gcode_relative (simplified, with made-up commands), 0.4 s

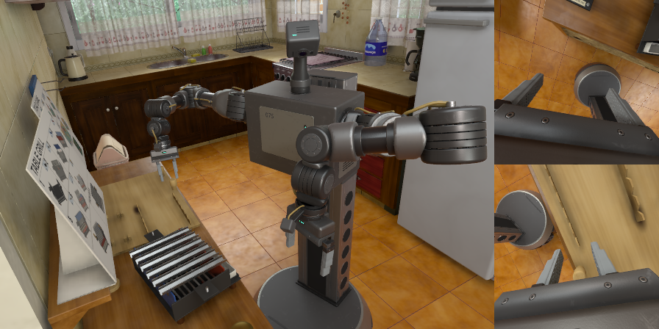R 290 -498 106, 17 29 -94, 86 -51 -1, 49. L 421 279 204, 5 -4 -100, -23 -97 3, 110. Base. Camera 954 646 785, -62 -64 -45, -68 73 -8

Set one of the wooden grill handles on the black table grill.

T1 G91 G1 X-38.7 Y-46.8 Z-12.0 A-0.2 B-0.1 C9.1 S49.0
